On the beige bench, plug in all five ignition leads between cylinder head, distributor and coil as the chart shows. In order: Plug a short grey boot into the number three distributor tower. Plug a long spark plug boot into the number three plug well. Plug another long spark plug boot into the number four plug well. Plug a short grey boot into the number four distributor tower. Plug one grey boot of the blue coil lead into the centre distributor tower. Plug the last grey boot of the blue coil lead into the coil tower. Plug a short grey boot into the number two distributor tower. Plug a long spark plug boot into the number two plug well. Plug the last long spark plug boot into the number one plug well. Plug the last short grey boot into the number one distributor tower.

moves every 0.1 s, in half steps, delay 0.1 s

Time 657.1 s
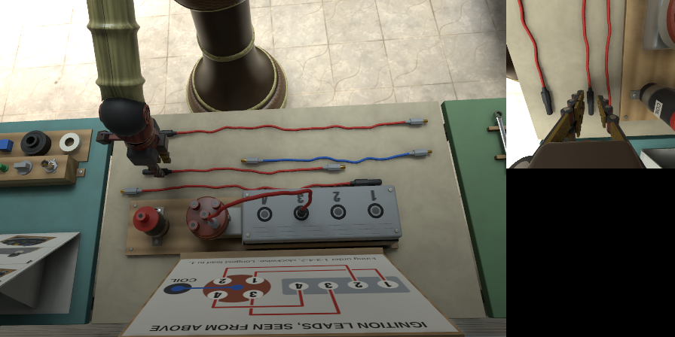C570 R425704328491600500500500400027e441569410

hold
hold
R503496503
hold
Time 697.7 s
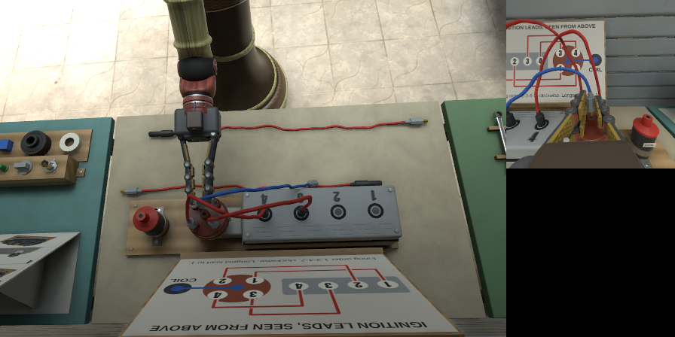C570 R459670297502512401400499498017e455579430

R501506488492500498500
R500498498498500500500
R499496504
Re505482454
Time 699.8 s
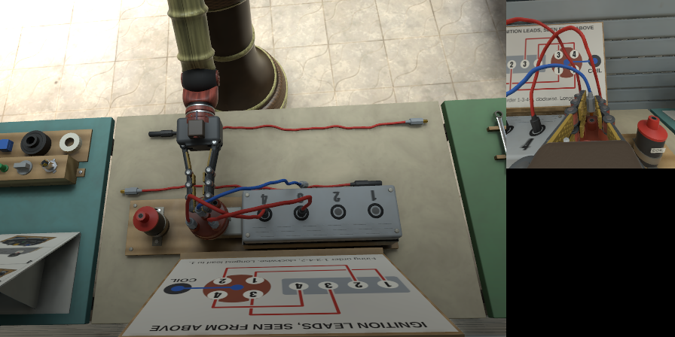C570 R459672295502509400400500498017e455582429

R500508508
R500510508499500498500
R499506504
R500510502
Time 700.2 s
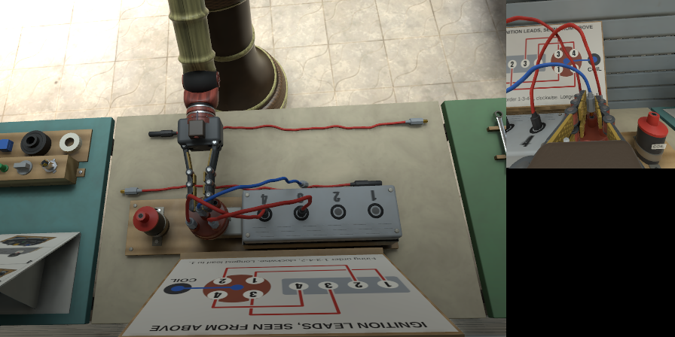C570 R459674296502508400400502498017e455585428

R500512502
R501514502
R501522502500500500500
R501526502
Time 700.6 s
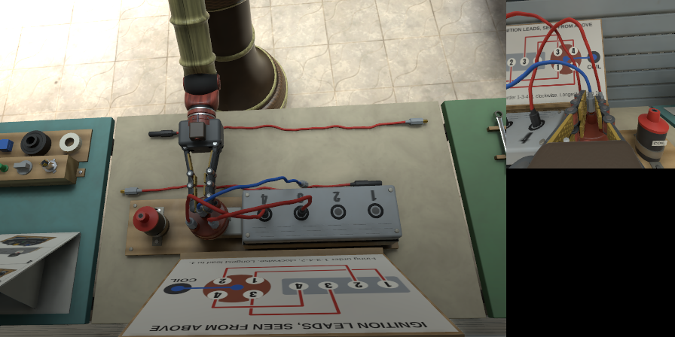C570 R459677296502507400400502498017e455588427

R500526502
R500524502
hold
R499508504
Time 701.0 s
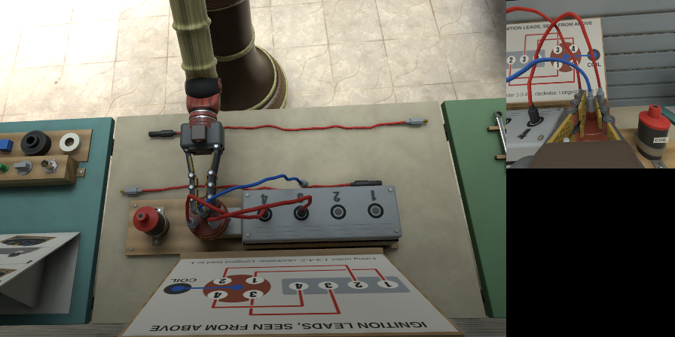C570 R459678296502505400400501498017e455590427

R499500504
R499496504
R501492504
R501490504
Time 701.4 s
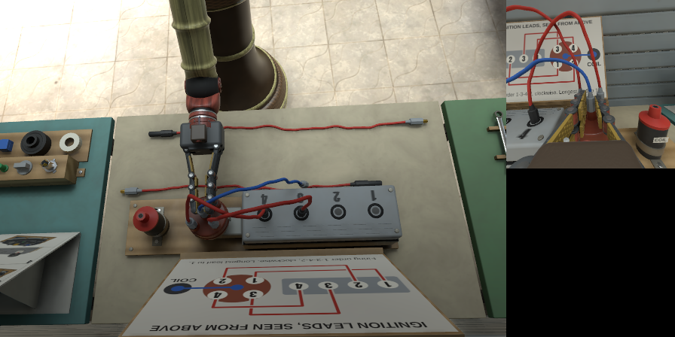C570 R459678296502507400400501498017e455588427

hold
hold
R501494504
R501496504498500500510
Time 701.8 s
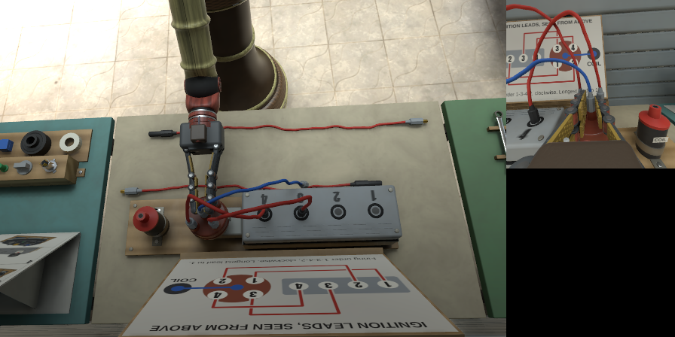C570 R459678296502508400400501498017e455588427

hold
hold
hold
hold
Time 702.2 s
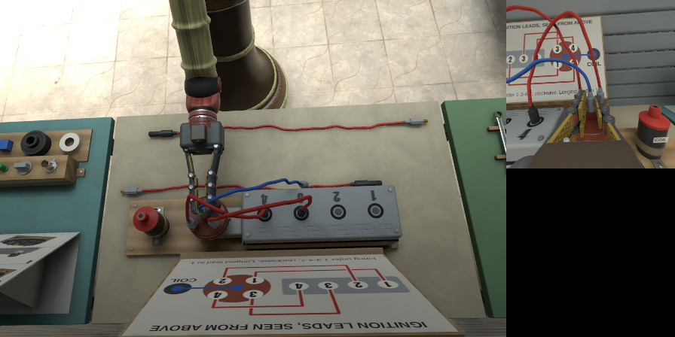C570 R459678296502507400400502498021e455588427

hold
R501498504502500500507
R507492522506500500500
R516484543511498499500
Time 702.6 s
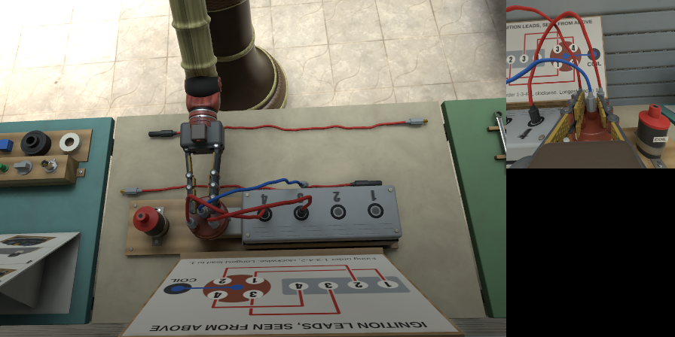C570 R459678297502508400400502498033e455586428

R536474561516496494500
R560468566521494489500
R576476566524492485500
R586490561522492485500
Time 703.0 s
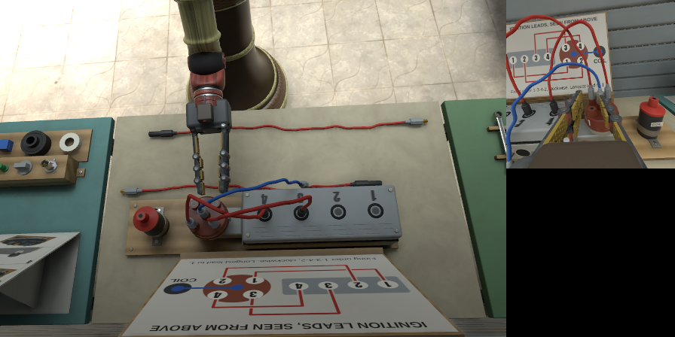C570 R468673310506521402400508495034e459570436

R591508556522492487500
R592522552524490487500
R589536547524492487500
R584550542522492487500
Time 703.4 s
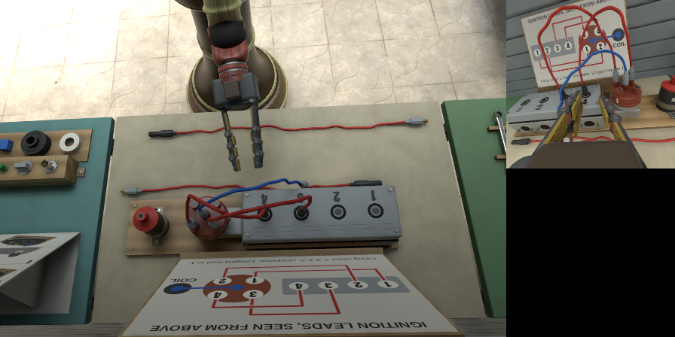C570 R488677321515536408402518492034e467563440

R580562536522494487500
R571568528521496489500
R562568515517498490500
R550566504515498491500
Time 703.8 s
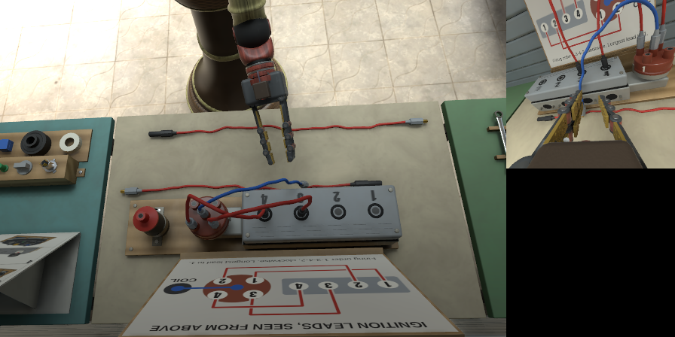C570 R505691328521549415404528493034e474569438

R534550494508498494500
R520532486503498495500
R506514491
Re513500466
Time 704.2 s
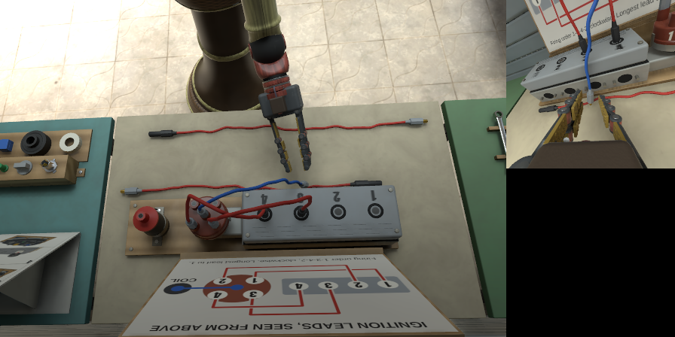C570 R512702326523552418406532493034e477576434

R498492501
hold
R498500500
R500504490
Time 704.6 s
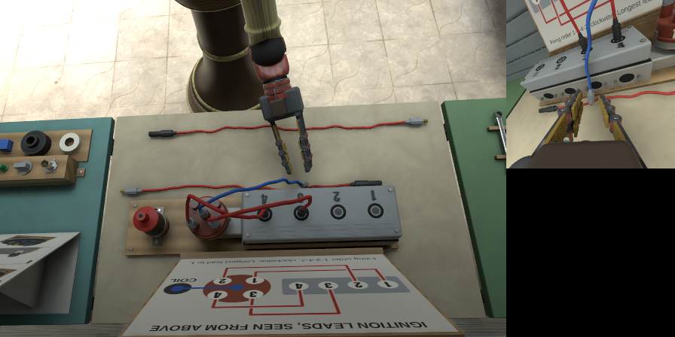C570 R512702326524552418406532493034e477576433

R503508478502500499500
R506512467
R507516465502498499500
R505516472502498499500
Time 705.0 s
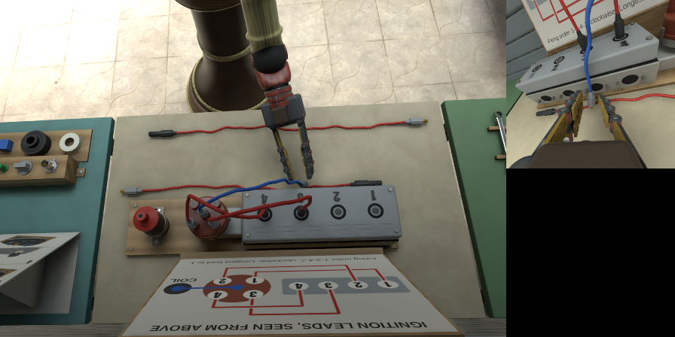C570 R514705320524553419406533493034e478580429

R502508482
R500502492
hold
R498494501
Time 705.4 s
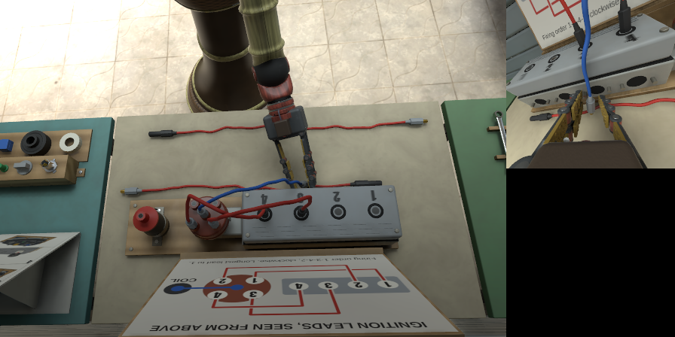C570 R515708316525554419406533493034e478583428

R498494501500500500466
R498496501
hold
hold
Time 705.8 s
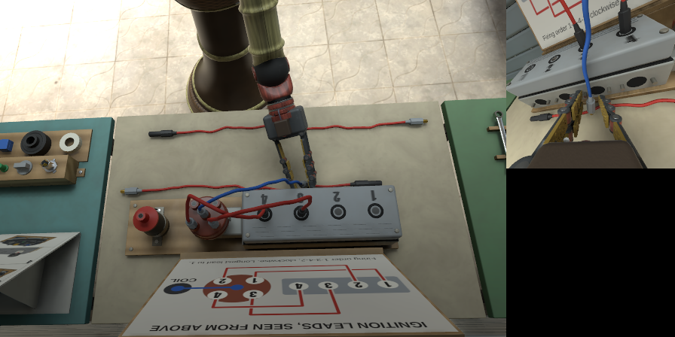C570 R515707316525554419406533493034e478583428

hold
hold
hold
hold
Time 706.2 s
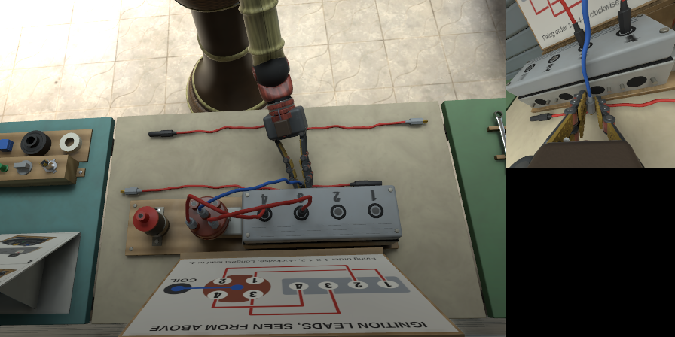C570 R515707317525554419406533493017e478583428

R496492501
R486478507
R472464512502502500500
R448458520503502505500
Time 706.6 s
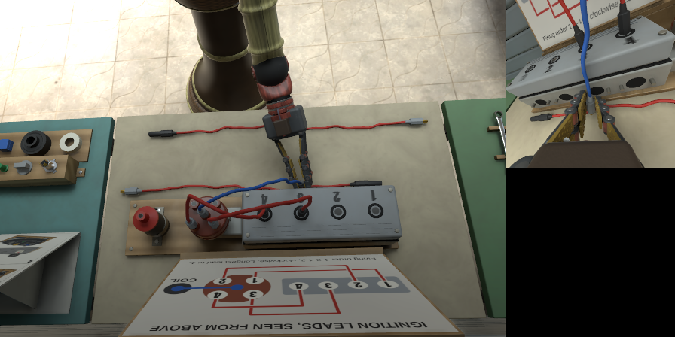C570 R513705317525554419406533493017e477579429

R423458526504502507500
R407462524504502509500
R401466519502502509500
R398468512502504509500
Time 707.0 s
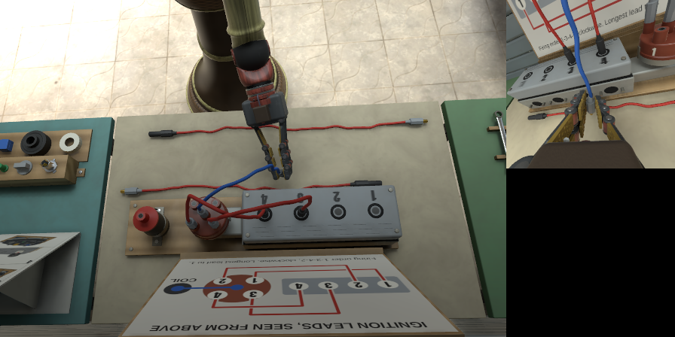C570 R496696322521557420404528495017e468567432

R398468505500504508500
R400464498498504510500
R399464493496506509500
R400462488494506509500
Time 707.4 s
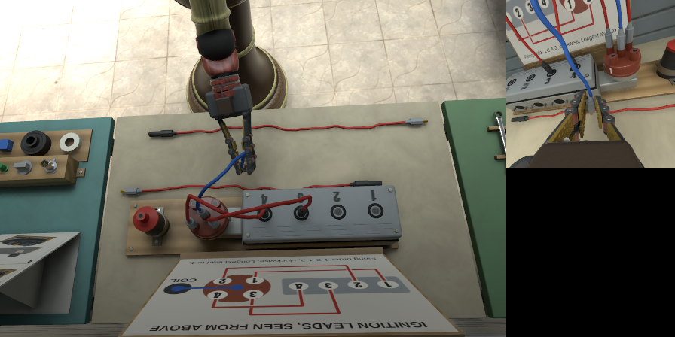C570 R475690322515557419402522497017e457561434

R403462482494504509500
R406458472492504508500
R407458469489504510500
R410458463489504510500
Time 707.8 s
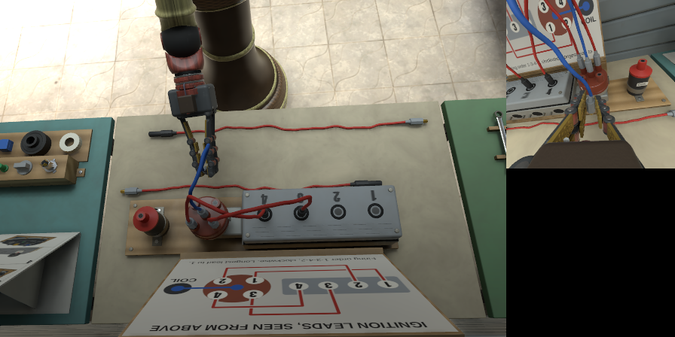C570 R454682317510554416401516499017e448558434

R414458458489502512500
R417458453487502511500e464510479
R422462448485502511500e467516473
R432468444484500513500
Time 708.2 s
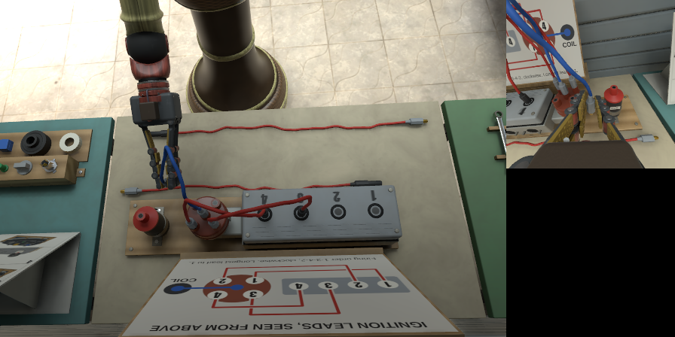C570 R435674307505546412400508499017e440559431

R443476447487500511500
R464484454488500507500
R482496467493500504500
R494500484
